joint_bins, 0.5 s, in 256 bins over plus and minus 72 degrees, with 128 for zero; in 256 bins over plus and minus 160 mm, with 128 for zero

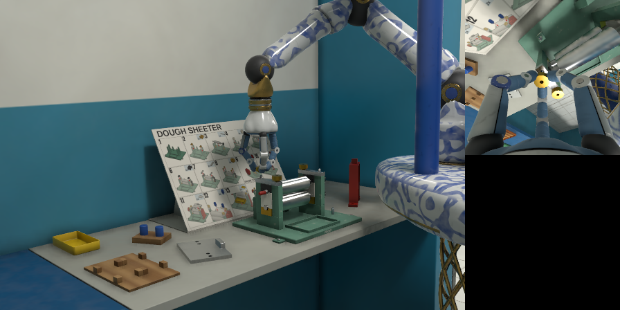R joints -40 44 48 97 -39 56 -134, 201 468 167, 1 1 -100, -56 -83 -1, 18, tips 0 -18 145, 15 8 145, -14 8 145. Torso joints 589. Base. Camera -1122 774 407, 97 -17 -15, -18 -98 -3

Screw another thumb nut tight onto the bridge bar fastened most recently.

128 130 127 129 127 126 129 5 128 128 128 128 128 128 128 128 128 128 128 128 128
